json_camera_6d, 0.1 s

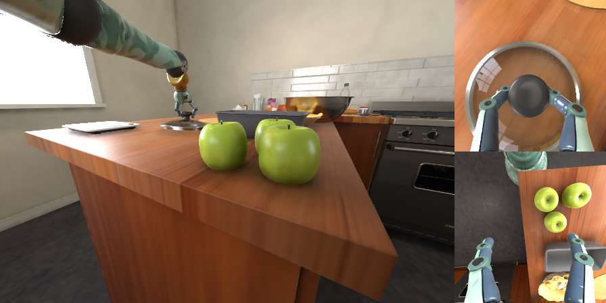R 138 -183 150, 0 96 29, -87 -14 48, 83, tips 0 -50 96, 0 49 97. L -143 -128 574, 1 67 74, 100 0 -1, 22, tips 0 18 96, 0 -15 96. Camera 1008, 0 -96 -29
{"right": {"position": [0.138, -0.183, 0.150], "rotation": [-0.500, 0.250, -0.829, -0.866, -0.142, 0.479], "gripper": 0.083, "thumb": [0.000, -0.050, 0.096], "index": [0.000, 0.049, 0.097]}, "left": {"position": [-0.143, -0.128, 0.574], "rotation": [0.004, -0.742, 0.670, 1.000, -0.001, -0.007], "gripper": 0.022, "thumb": [0.000, 0.018, 0.096], "index": [0.000, -0.015, 0.096]}}

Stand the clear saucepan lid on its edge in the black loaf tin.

{"right": {"position": [0.138, -0.183, 0.151], "rotation": [-0.500, 0.251, -0.829, -0.866, -0.143, 0.479], "gripper": 0.083, "thumb": [0.000, -0.049, 0.096], "index": [0.000, 0.049, 0.097]}, "left": {"position": [-0.148, -0.122, 0.551], "rotation": [0.004, -0.634, 0.773, 1.000, -0.003, -0.007], "gripper": 0.007, "thumb": [0.000, 0.012, 0.095], "index": [0.000, -0.006, 0.094]}}
